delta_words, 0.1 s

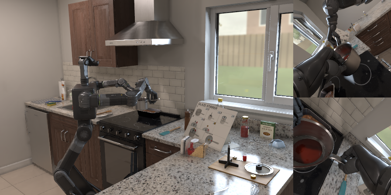R 26 509 2373, 0 100 0, 67 0 74, 0, tips 16 39 123, 21 49 124, 4 47 121, -12 48 122, -28 53 108. L -128 506 2502, 25 94 -23, -70 34 63, 0, tips 16 -39 124, 22 -52 126, 4 -50 125, -12 -55 121, -27 -60 109. Base. Camera 744, 0 19 98, 100 3 0

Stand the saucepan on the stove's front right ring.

R right 1 down 27 near 1 tipaway 0t502523490i497477487m500499500r500500500l501498499 L right 1 down 27 near 1 tipaway 0 open 1t500470485i497522489m501509495r500504498l500502499 B500500500
